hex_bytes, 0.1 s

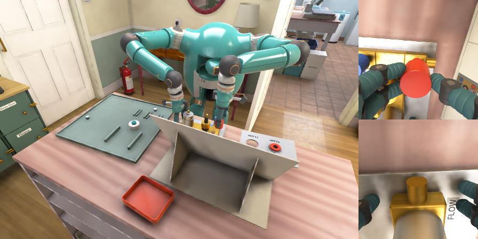R 20 586 742, 16 99 -4, 34 -2 94, 86, tips 0 -52 146, 12 51 146, -12 51 147. L 171 480 628, -1 100 0, -33 0 -94, 24, tips 0 20 145, 12 -21 146, -12 -21 146. Base. Camera 1460, 1 60 80, 100 -1 0

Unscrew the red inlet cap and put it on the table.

8008008008008008005598008008008008008008008008008AE7FB8D1800800800ED4800800800800800800800800800800800800
